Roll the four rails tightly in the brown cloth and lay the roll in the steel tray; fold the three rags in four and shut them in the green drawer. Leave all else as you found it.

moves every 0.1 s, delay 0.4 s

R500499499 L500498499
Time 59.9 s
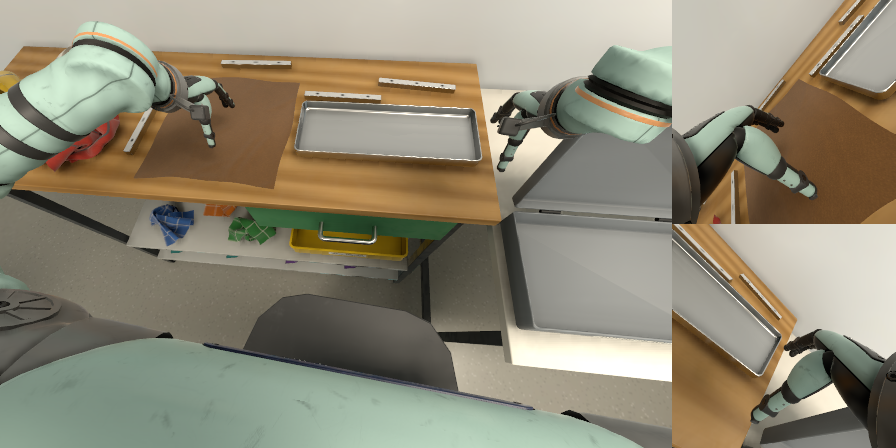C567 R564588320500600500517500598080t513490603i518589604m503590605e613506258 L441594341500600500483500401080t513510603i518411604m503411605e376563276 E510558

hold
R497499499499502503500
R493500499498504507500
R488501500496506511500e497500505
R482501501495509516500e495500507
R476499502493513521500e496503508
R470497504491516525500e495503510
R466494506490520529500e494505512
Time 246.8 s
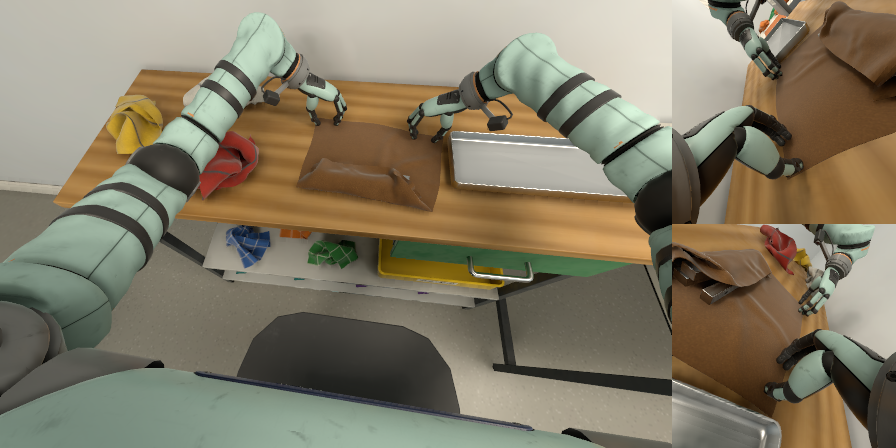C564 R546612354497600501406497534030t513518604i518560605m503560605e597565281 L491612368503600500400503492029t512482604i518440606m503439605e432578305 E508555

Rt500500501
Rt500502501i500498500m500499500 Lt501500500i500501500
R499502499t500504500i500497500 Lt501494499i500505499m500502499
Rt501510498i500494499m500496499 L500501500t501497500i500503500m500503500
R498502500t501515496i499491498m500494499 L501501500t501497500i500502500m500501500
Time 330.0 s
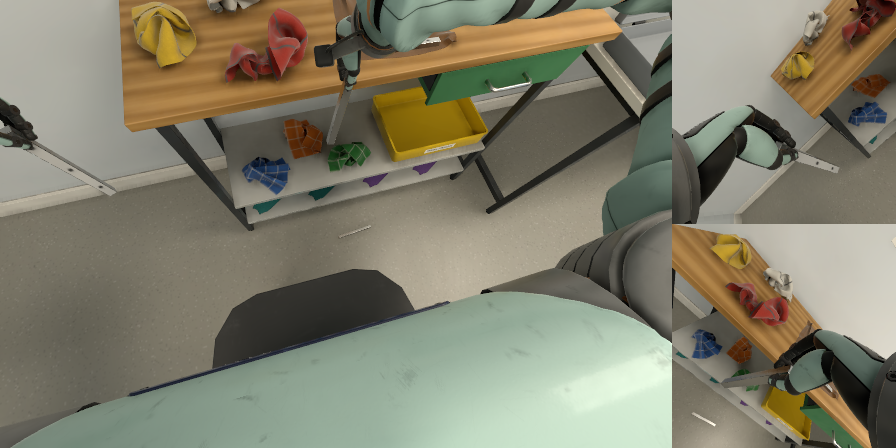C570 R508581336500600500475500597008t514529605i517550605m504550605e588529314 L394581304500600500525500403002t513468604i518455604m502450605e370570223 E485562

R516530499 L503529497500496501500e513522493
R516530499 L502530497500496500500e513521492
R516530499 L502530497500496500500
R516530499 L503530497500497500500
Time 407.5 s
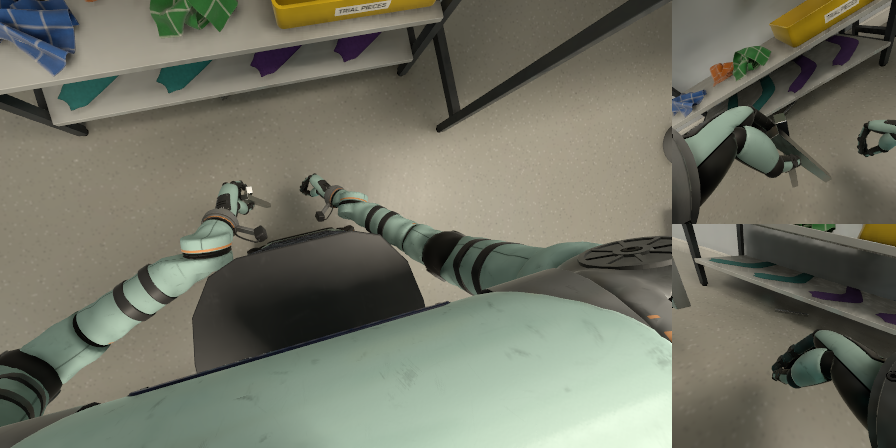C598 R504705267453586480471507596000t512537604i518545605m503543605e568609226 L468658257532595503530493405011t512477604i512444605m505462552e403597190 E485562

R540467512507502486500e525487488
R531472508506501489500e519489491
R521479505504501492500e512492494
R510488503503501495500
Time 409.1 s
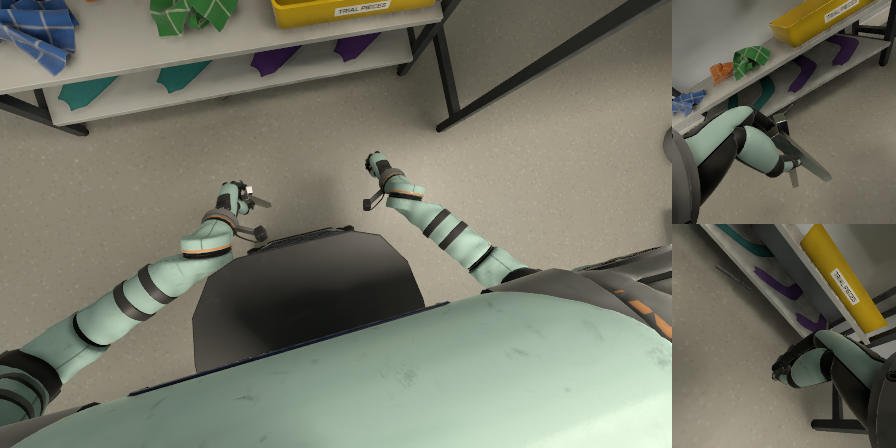C598 R547682279500600500479500598000t512537604i518545605m503543605e596598211 L468658257531595503530493405011t513477604i512444605m505462552e403597190 E485562

R500486502e491491493 L499484501e515492481
R499481501501500501500e489485493 L500480500e519485480
R499477501e489480493 L500476500e520480482
R500473501e490478493 L500472500501500501500e519478483
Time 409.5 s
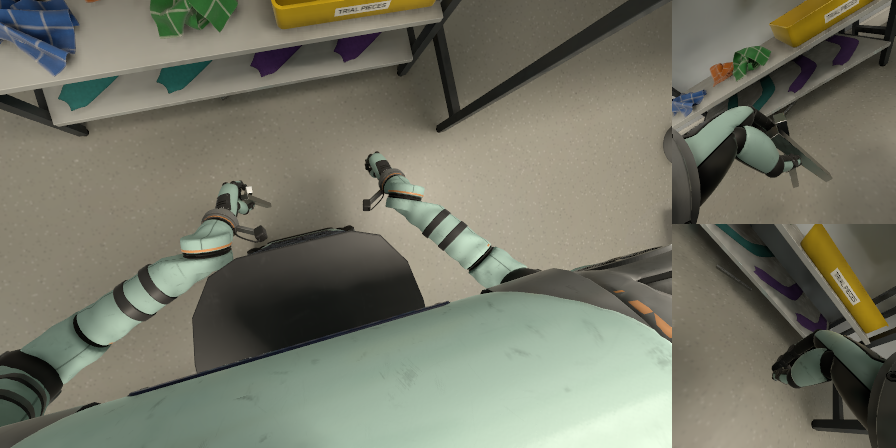C598 R547682279500600500479500598000t512537604i518545605m503543605e596598211 L468658257532595503530493405011t513477604i512444605m505462552e403598189 E485562

R500473500e492478494 L500472500e517478485
R500475500e493478496 L499474500e515478489
R500477499e493478498 L499476499e512478491
R500478499e494478498 L500476499e511477493
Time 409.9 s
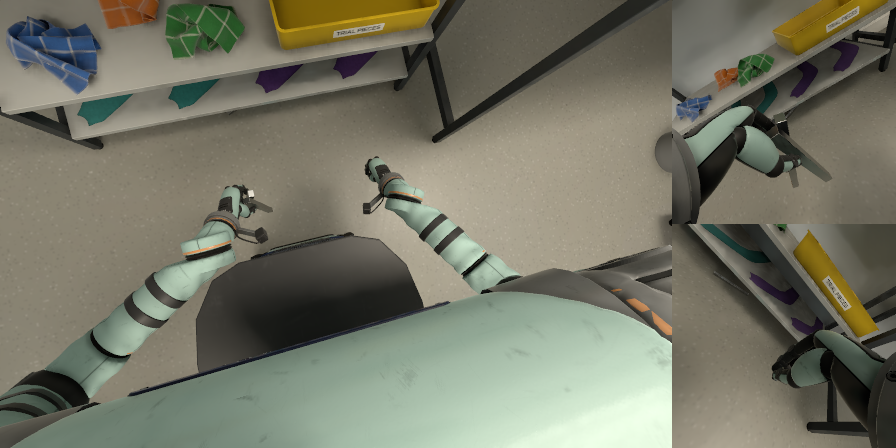C583 R545684286499600501478499597000t512537604i518545605m503543605e591603214 L466660263532595504531494405011t513477604i512444605m505462552e410602185 E485562

R500480500e493478499 L500478499e510477495
R500479500e494478500 L500478500e510477495
R500478499e495478499 L500477499e511478495
R501479499e494478499 L500478499e510478495
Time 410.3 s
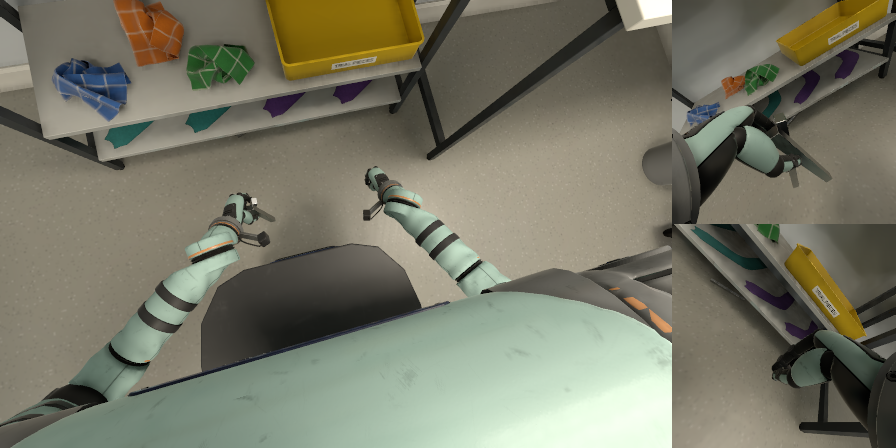C582 R543688295499600501477499597000t512537604i518545605m503543605e587607219 L464664271531595505532495405011t513477604i512444605m505462552e415607187 E485562

R501479499e494478499 L500478499e509478496
R500479499e495478500 L500477499e509478496
R500481499e495478500 L500479499e509478497
R500479499e494478500 L501478499e510478497
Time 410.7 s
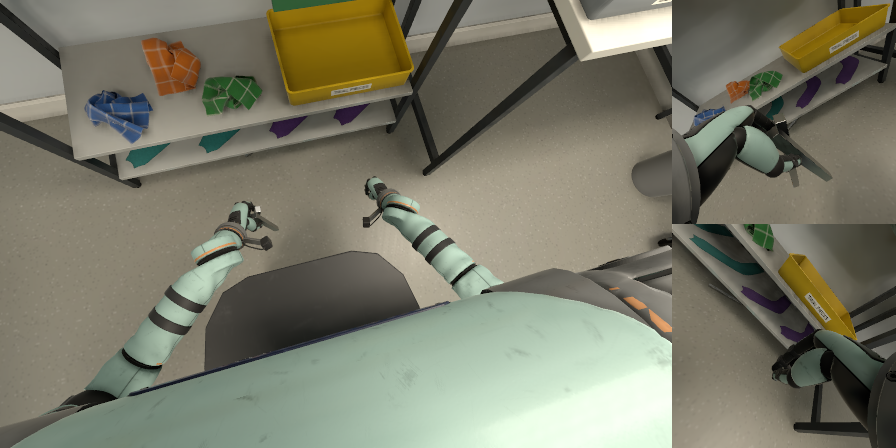C579 R541693303499600501476499597000t512537604i518545605m503543605e582611227 L462669279531595505532495406011t513477604i512444605m505462552e419610191 E485562

R500479499e494478500 L500478499e509478497
R500480498e494478500 L500478498e509478497
R500479498e495478500 L500478498499500500500e511479496
R500479498e495478499 L500478499e512479497
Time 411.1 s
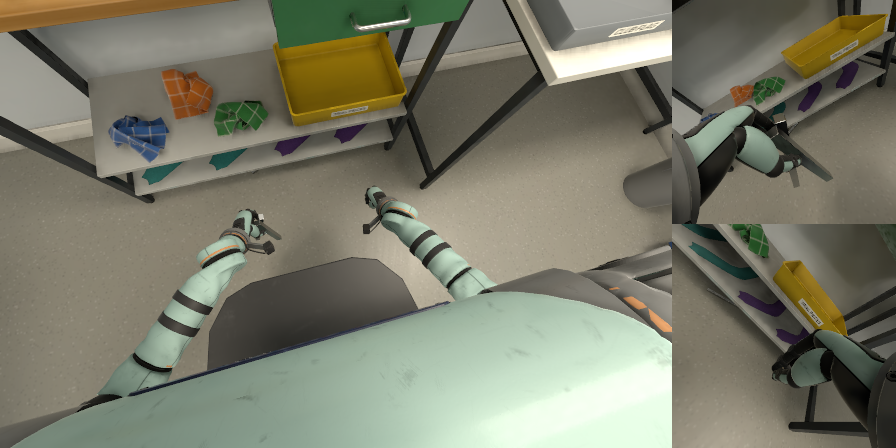C576 R539698310499600501476499597000t512537604i518545605m503543605e578614234 L460674285531595506533495406011t513477604i512444605m505462552e422613196 E485562

R501481498499500499500e493479500 L500479499e512479497
R501484498i500498500e492479501 L500483498e512479497
R500488498e492482502 L500487498e512483498
Re494490501 L501492498499500499500t503469486e512491498
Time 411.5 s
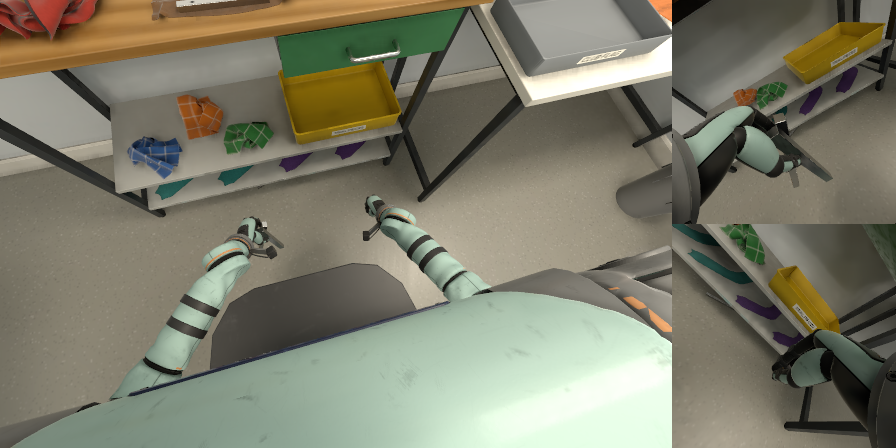C573 R537701316499600501476499597000t512537604i518545605m503543605e574616239 L459677291531595505533494406011t513477604i512444605m505462552e425616200 E485562

R501498499i500497499 L500497499e508499498
Le503502499
hold
hold
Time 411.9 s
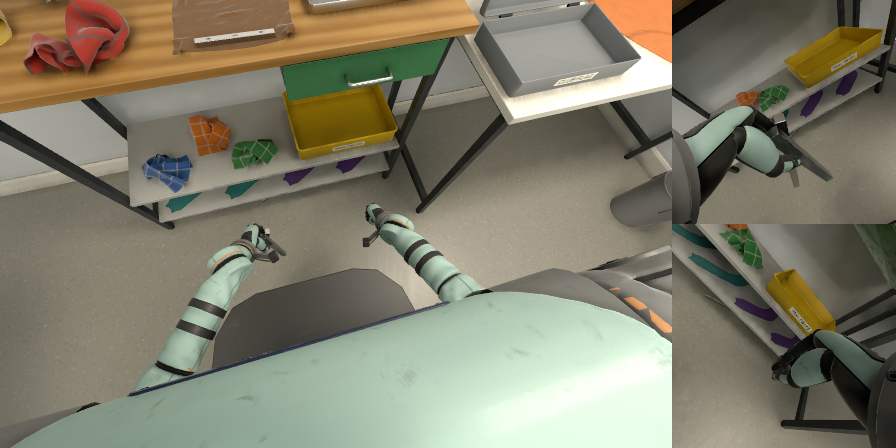C570 R536705320500600500475500597000t512537604i518545606m503543605e570619245 L457681296531595505533494406011t513477604i512444605m505462552e428619204 E485562

hold
L500496499
hold
hold
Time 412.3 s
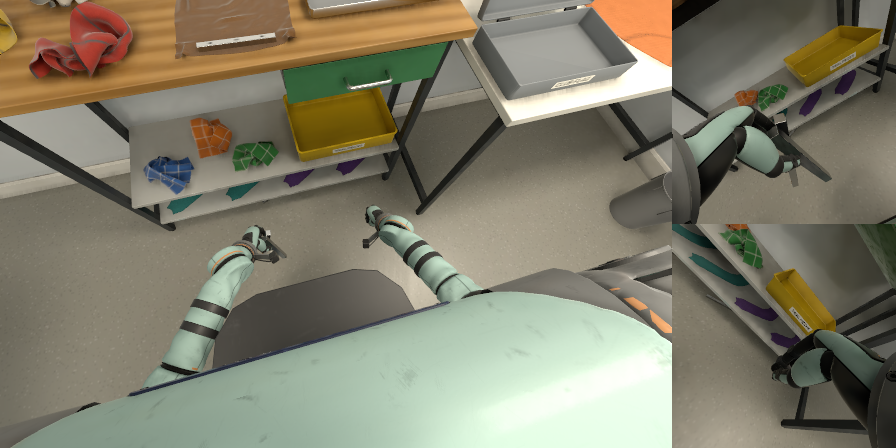C570 R536706320500600500475500597000t512537604i519544606m503543605e570619245 L457682296532595504533493406011t512477604i512444605m505462552e430619203 E485562

hold
hold
Rt501503499
hold
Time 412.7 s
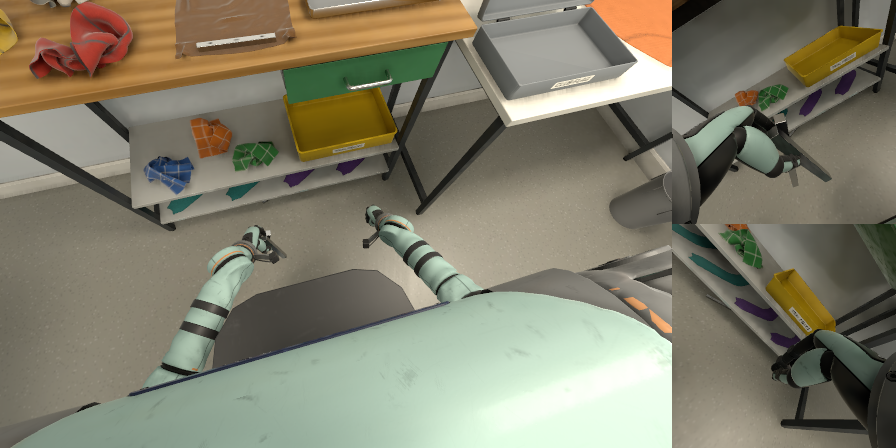C570 R536706320500600500475500597000t512537604i519544606m503543605e570619245 L457682296532595504533493406011t512477604i512444605m505462552e430619203 E485562

hold
hold
Lt505469486
hold
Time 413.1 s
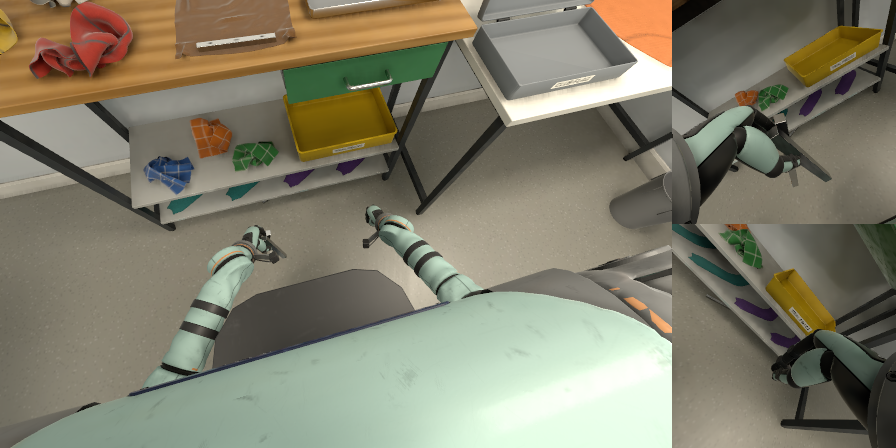C570 R536706320500600500475500597000t512537604i519544606m503543605e570619245 L457682296532595504533493406011t512477604i512444605m505462552e430619203 E485562

hold
Lt504469486
hold
hold
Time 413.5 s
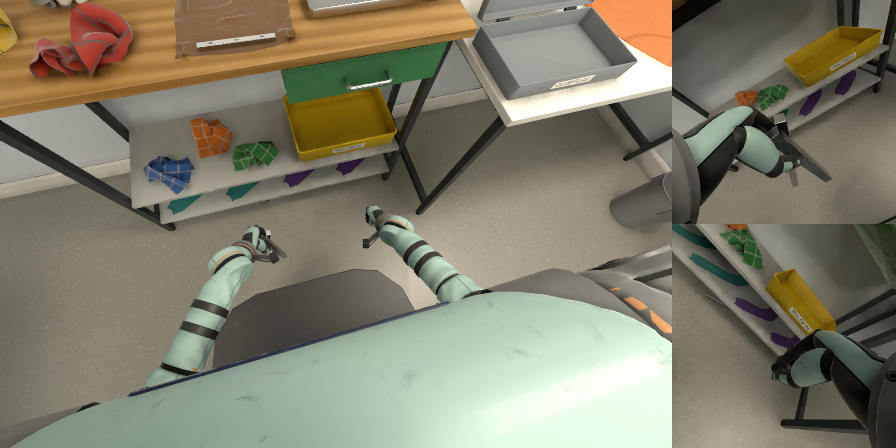C570 R536706320500600500475500597000t512537604i519544606m503543605e570619245 L457682296532595504533493406011t512477604i512444605m505462552e430619203 E485562

hold
hold
hold
hold
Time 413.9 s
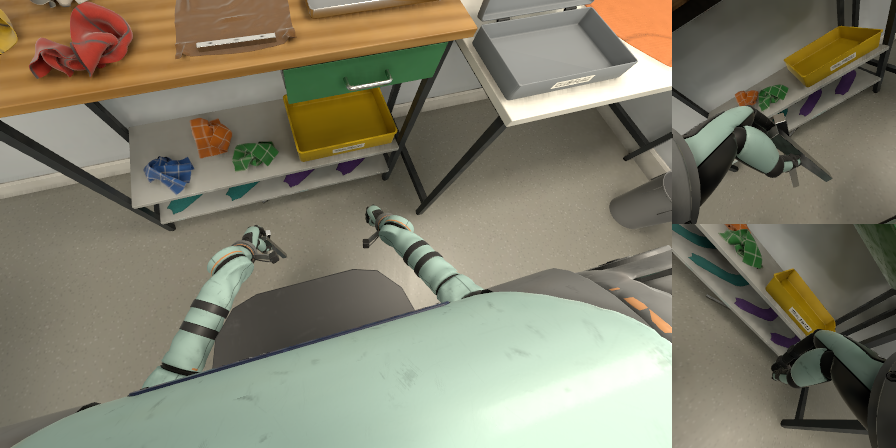C570 R536706320500600500475500597000t512537604i519544606m503543605e570619245 L457682296532595504533493406011t512477604i512444605m505462552e430619203 E485562

hold
hold
hold
hold
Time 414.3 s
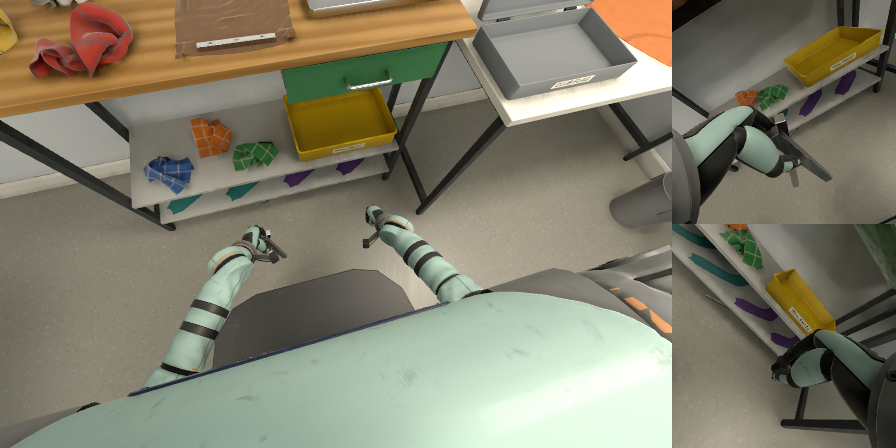C570 R536706320500600500475500597000t512537604i519544606m503543605e570619245 L457682296532595504533493406011t512477604i512444605m505462552e430619203 E485562

hold
hold
hold
hold
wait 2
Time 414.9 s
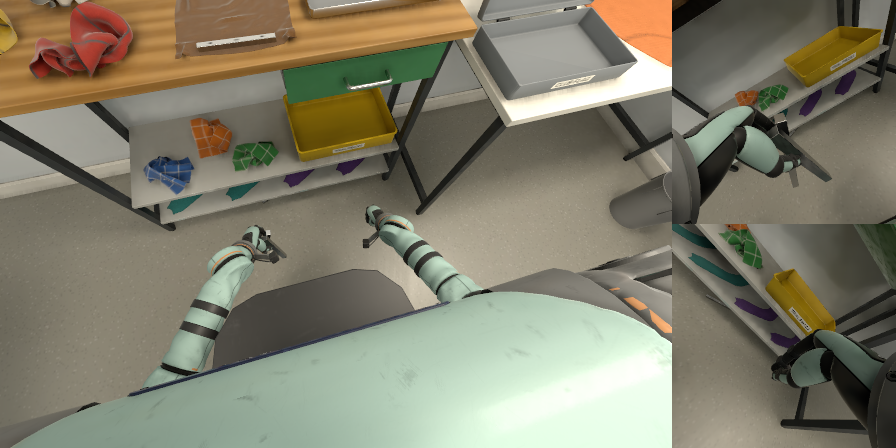C570 R536706320500600500475500597000t512537604i519544606m503543605e570619245 L457682296532595504533493406011t512477604i512444605m505462552e430619203 E485562

R500483504 L495486503501500501500
R500469508t500502499i499498499m501500500 L489474506
R500464509t500496500i500503500m500504500 L487470507501501500500
R500464510i499501499m500503500 L488471507501501500500
R501464510t501491501i500506500m500508500 L487471507501501501500
R501465510t501496500i500502500m500503500 L488471507
R500465510t500492500i500507500m500507500 L488471507502500500500e488497505
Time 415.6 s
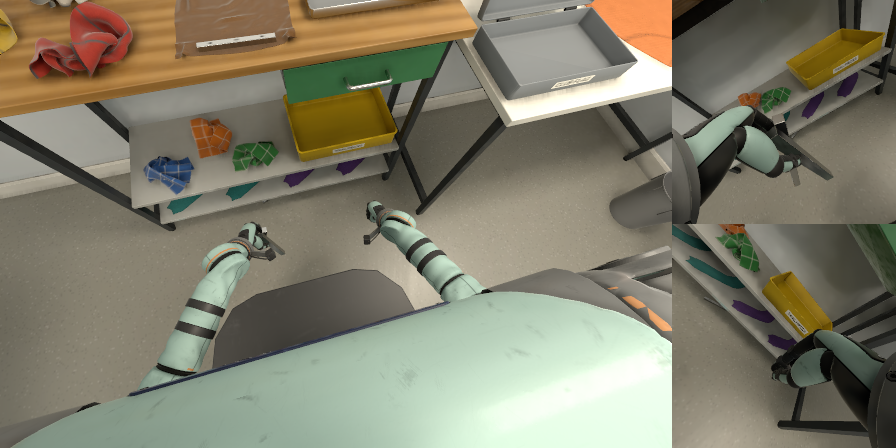C570 R536699322500600500475500597000t512537604i518544606m503543605e572618243 L455677297531595505533494406011t512477604i512444605m505462552e429619203 E485562

R500464510t500497500i500502500m500502500 L488471508502500500500
R501464510t500492500i500507500m500507500 L488471508501501501500
R501465509t500497500i500503500m500502500 L487471507501501501500
R500464510t500493500i500507500m500507500 L488471507
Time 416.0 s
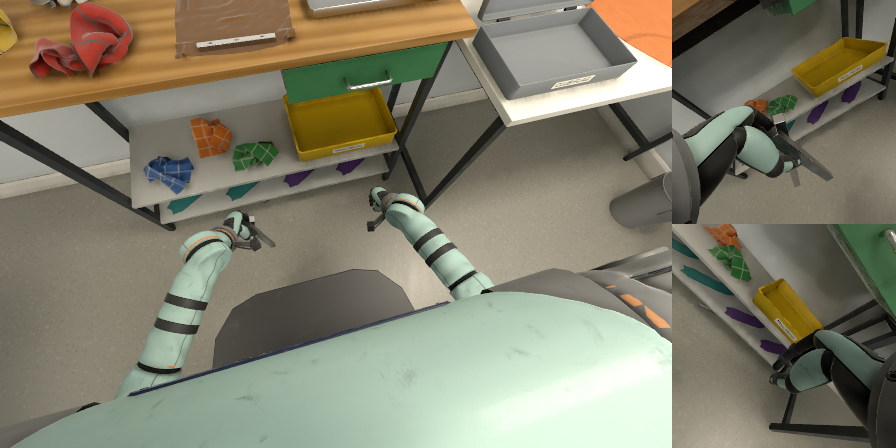C570 R536684327500600500475500597006t513531604i518549605m504549605e576617243 L450665301530595505532495405011t512477604i512444605m505462552e425618204 E485562

R500464510t500498500i500502500m500502500 L488471507501501500500
R500464510t500493500i500507500m500507500 L488471507
R500465509t500497500i500502500m500502500 L488470507502500501500
R500465510t500493500i500507500m500507500 L488471507
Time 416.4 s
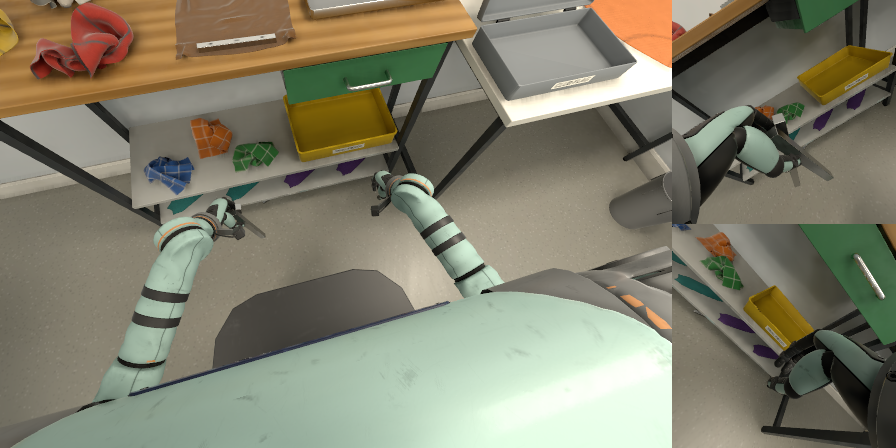C570 R537669331500600500475500597017t513524604i518554605m503554605e578617245 L444653304530595507531498405011t512477604i512444605m505462552e420617207 E485562

R500464509t500494500i500506500m500506500 L488470507501501500500
R499464508 L493467507
R497466506 L499464507
R497467505 L501462507
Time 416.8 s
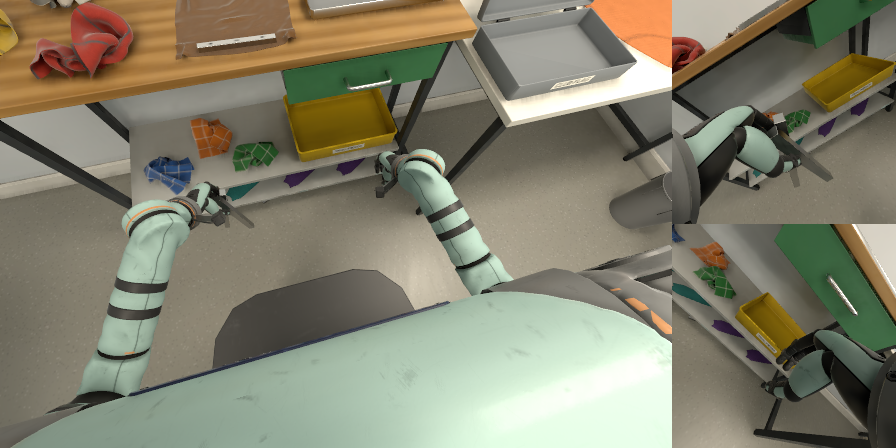C570 R536654336500600500475500597028t512519604i518560605m503560605e578617249 L439642308529595509530499405011t512477604i512444605m505462552e416616211 E485562

R497466504 L501462507
R496466505 L501462507500501501500
R496466505 L501462507
R496466504 L501462507
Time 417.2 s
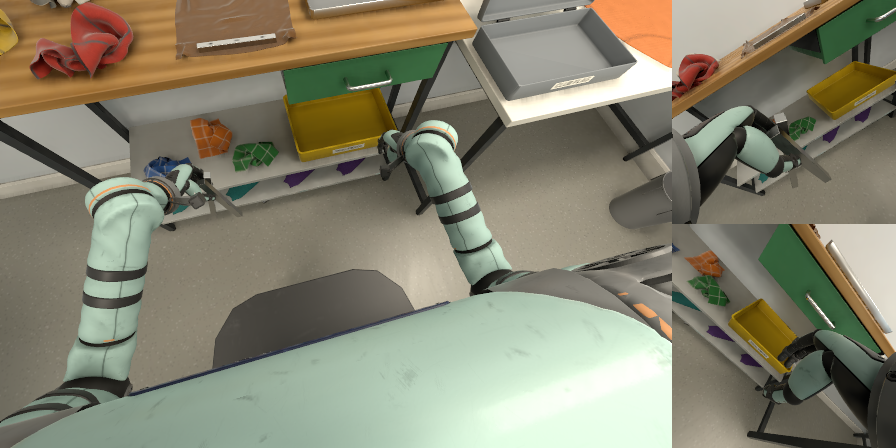C570 R536637340500600500475500597039t512514604i518565605m503566605e575617257 L436626312530595509530500404011t512477604i512444605m505462552e412614220 E485562

R496466504 L501462507
R497466505 L501462507500501500500e491486532
R497467505 L501462507
R496466504e484491526 L500462507
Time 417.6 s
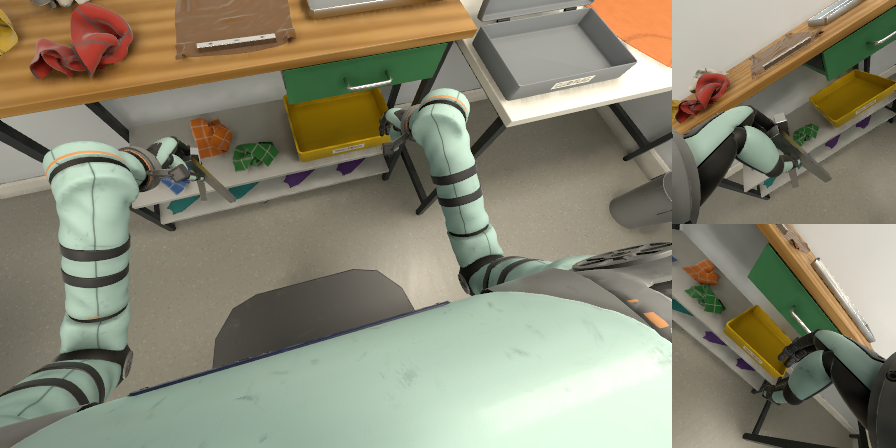C570 R534624342500600500475500597039t512514604i518566605m503566605e571616263 L436613315529595509529500404011t512477604i512444605m505462552e411613229 E485562

R496465504e491488528 L500462507
R496466504e495485529 L501462506
R497466505e488485528 L502462506500501500500
R497466505e485484527 L501462507
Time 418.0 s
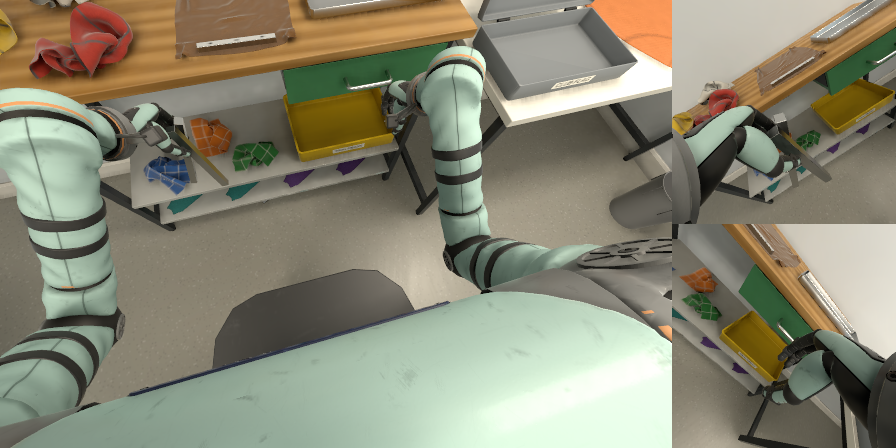C570 R533610344500600500475500597039t512514604i518566605m503566605e564614273 L436597318529595509528500404011t512477604i512444605m505462552e408607243 E485562

R496466504e496480529 L500462507e474460521
R496465504500500500500e517473532 L501462506e474457518
R497467503e533468532 L501464505e485464517
R500479501e525477520 L501476503501501499500e494480511
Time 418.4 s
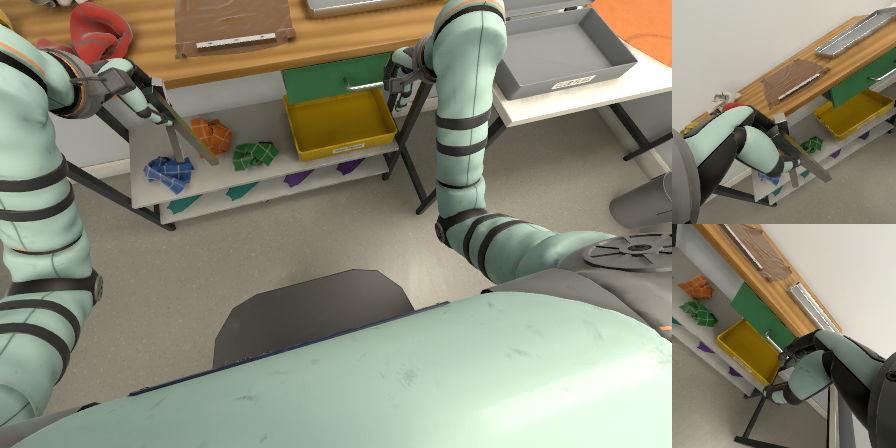C570 R531594347500600500475500597039t512514604i518566605m503566605e558606287 L437579322529595508527500404011t512477604i512444605m505462552e402593258 E485562

L501490500e499495504
Le502500501
hold
hold
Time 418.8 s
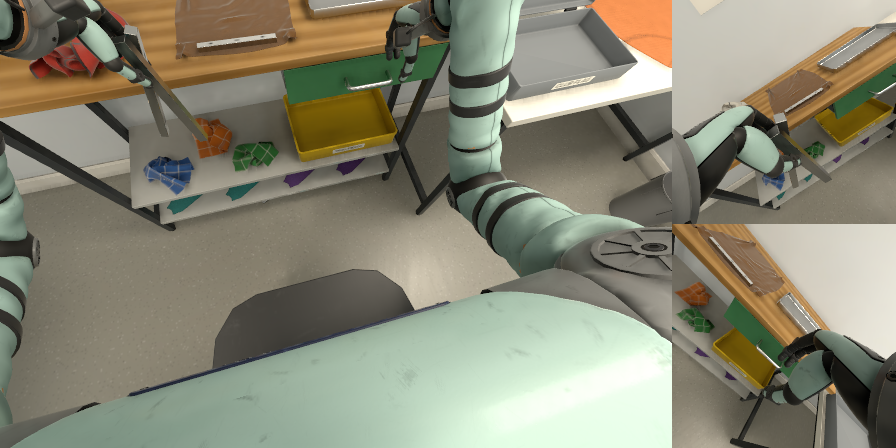C570 R529580349501600500475500597039t512514604i518566605m503566605e568595299 L437565325529595508527500404011t512477604i512444605m505462552e394578264 E485562

hold
hold
R501498498
R501497497 Lt503469486
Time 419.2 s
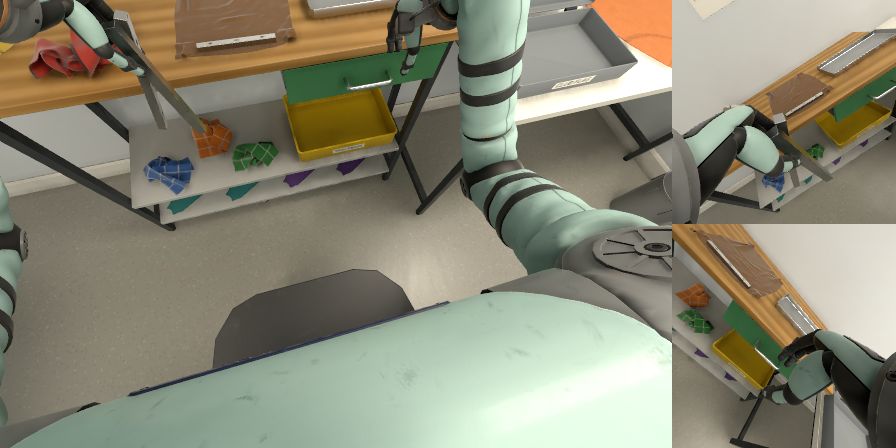C570 R529580349500600500475500597039t512514604i518566605m503566605e568595299 L437565325530595509526500404011t512477604i512444605m505462552e394578264 E485562

hold
hold
hold
E506499
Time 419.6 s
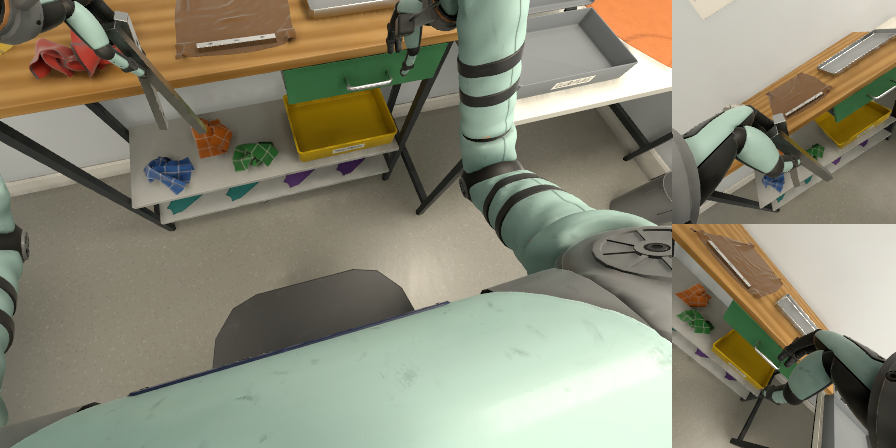C570 R529580349500600500475500597039t512514604i518566605m503566605e568595299 L437565325530595509526500404011t512477604i512444605m505462552e394578264 E485562

E526493
E555484
E577476
E581475
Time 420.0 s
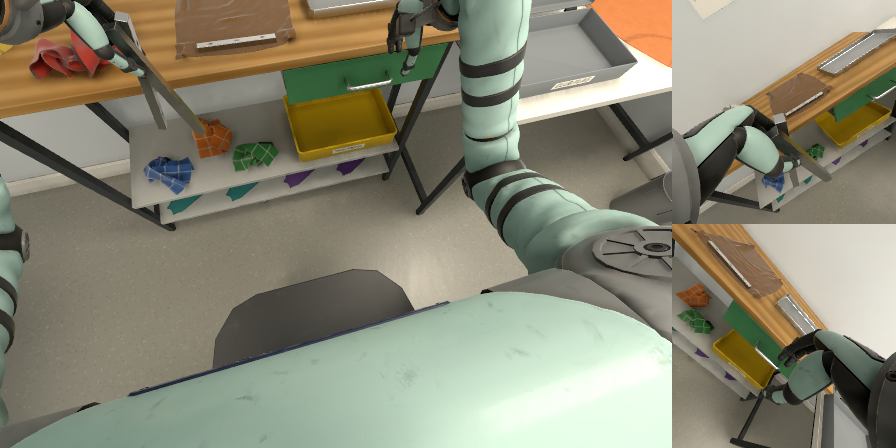C570 R529580349500600500475500597039t512514604i518566605m503566605e569595299 L437565325530595509526500404011t512477604i512444605m505462552e394578264 E485562

E562481
hold
Lt504469486
hold
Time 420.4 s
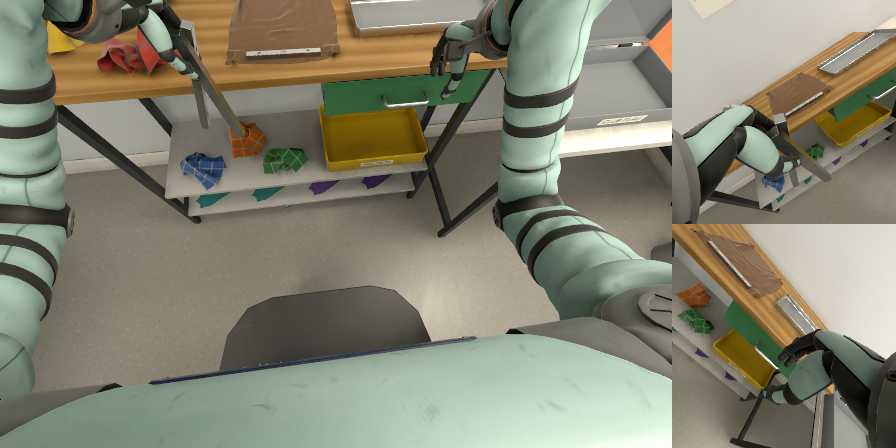C567 R556581337500600500498500600039t512514604i518566605m503566605e583596280 L460566335531595502504500400011t512477604i512444605m505462552e404579286 E498558

hold
hold
R500498498
hold
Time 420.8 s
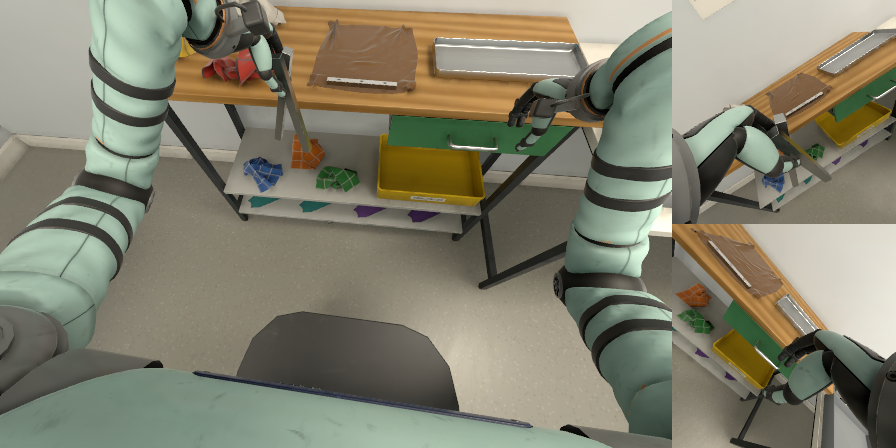C564 R572582326500600500514500599039t512514604i518566605m503566605e590597264 L478567339531595497487500401011t512477604i512444605m505462552e415580299 E508555

hold
B501500500
B503500500
B504500500
B505501500
B507501500
B508500500
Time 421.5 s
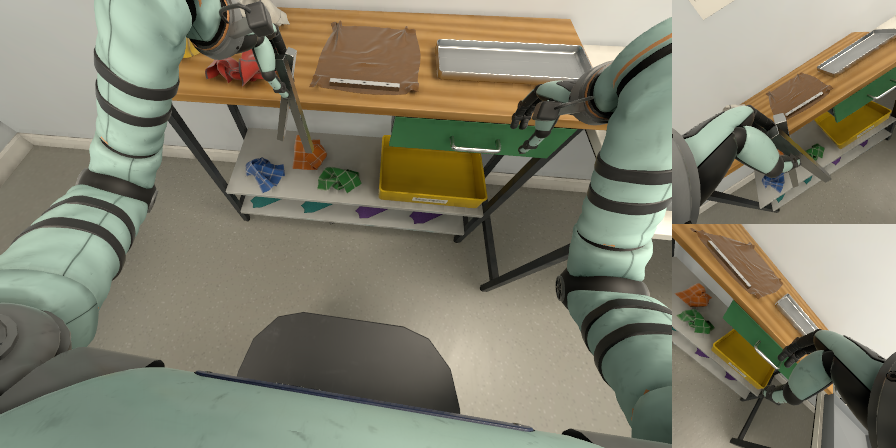C564 R573582325500600500515500599039t512514604i518566605m503566605e590597264 L478567339531595496487501401011t512477604i512444605m505462552e415580300 E508555

B509500500
B509501500
Lt505469486 B510501500
B510501500
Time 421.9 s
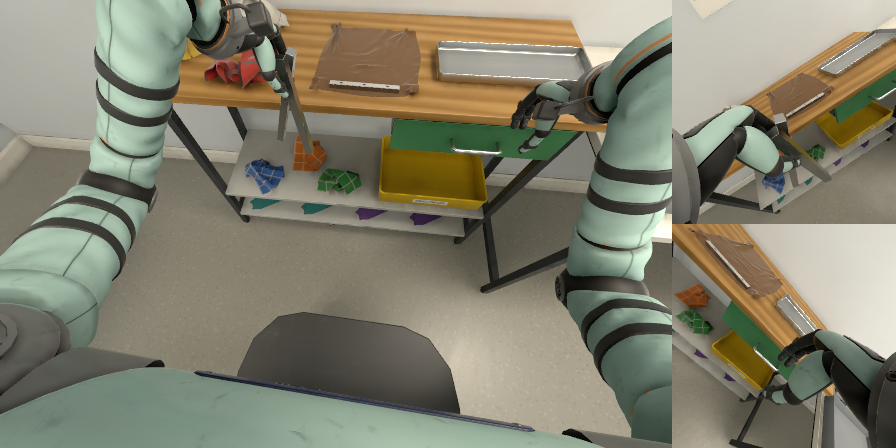C564 R573582325500600500515500599039t512514604i518566605m503566605e591597265 L478567339531595496487501401011t512477604i512444605m505462552e415580300 E508555

B510501500
Lt504469486 B510501500
B510501500
B509500500
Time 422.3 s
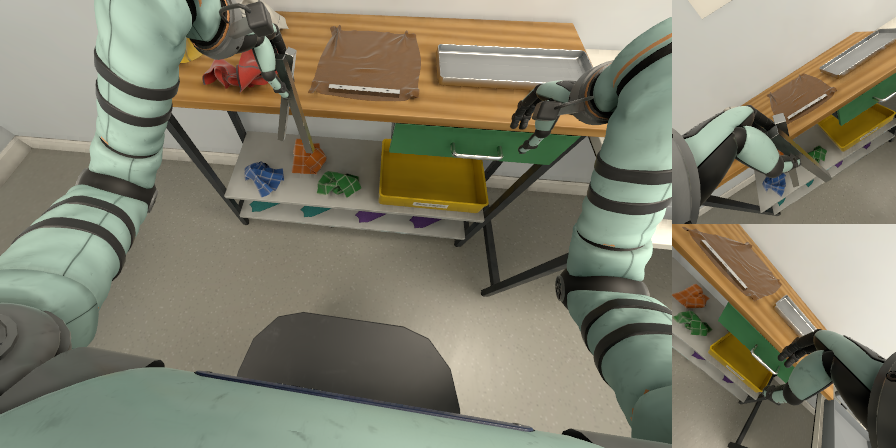C564 R573582325500600500515500599039t512514604i518566605m503566605e590597264 L478567339531595496487500401011t512477604i512444605m505462552e415580300 E508555

B508500500
B507501500
B505501500
B504500500
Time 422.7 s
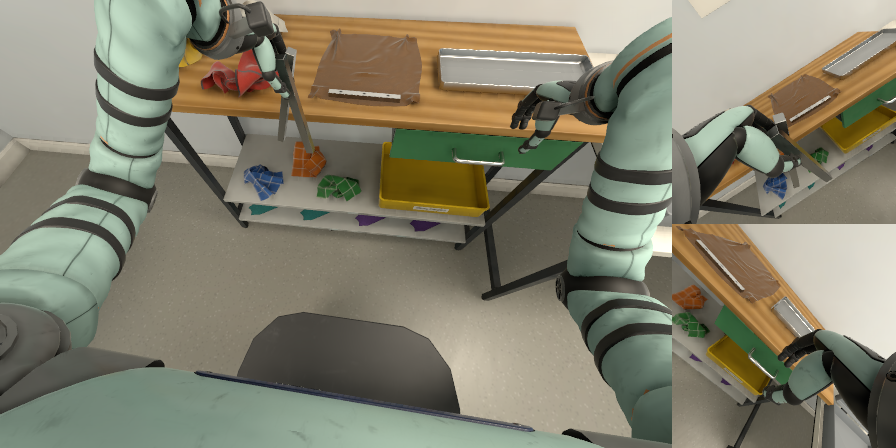C564 R573582325500600500515500599039t512514604i518566605m503566605e591597264 L478567339531595496487500401011t513477604i512444605m505462552e415580300 E508555

B503500500
hold
hold
B502500500
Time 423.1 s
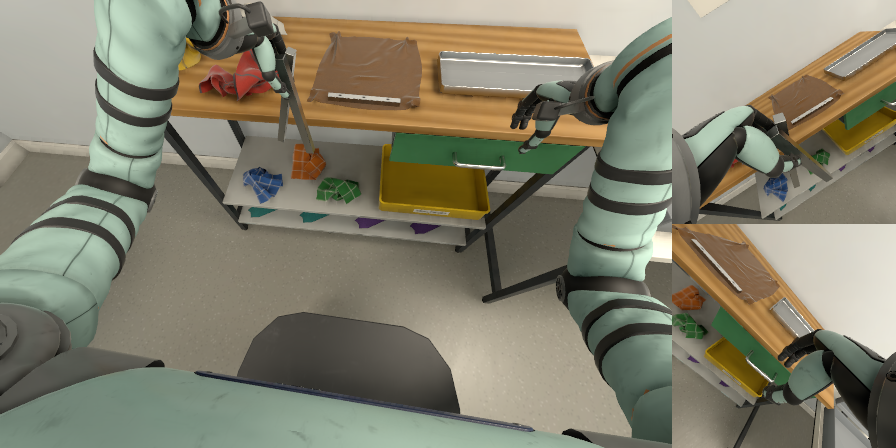C564 R573582325500600500515500599039t512514604i518566605m503566605e591597264 L478567339531595496487500401011t513477604i512444605m505462552e415580300 E508555

B504500500
B505500500
Lt503469486 B506501500
B507501500
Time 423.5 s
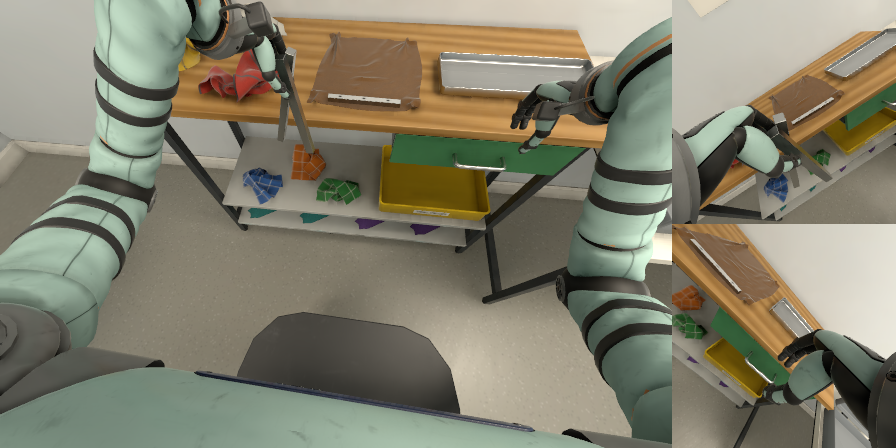C564 R573582325500600500515500599039t512514604i518566605m503566605e590597264 L478567339531595496487500401011t513477604i512444605m505462552e415580299 E508555

B508500500
B509500500
B510501500
B510501500
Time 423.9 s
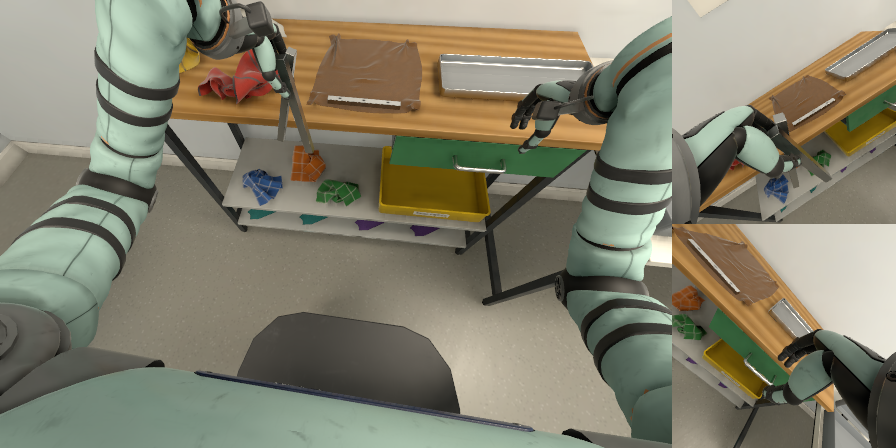C564 R573582325500600500515500599039t512514604i518566605m503566605e590597264 L478567339531595496487500401011t513477604i512444605m505462552e415580300 E508555

B510501500
B510501500
B510501500
B509500500
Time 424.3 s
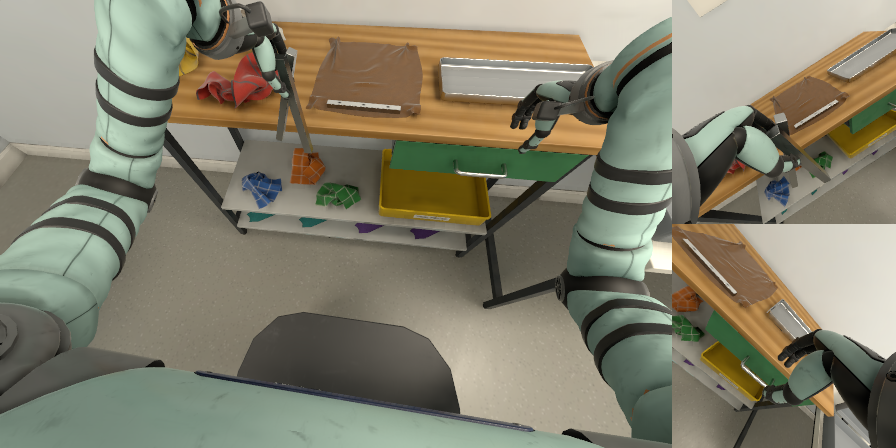C564 R573582325500600500515500599039t512514604i518566605m503566605e590597265 L478567339531595496487501401011t512477604i512444605m505462552e415580300 E508555

B507500500
B506501500
B505501500
B504500500
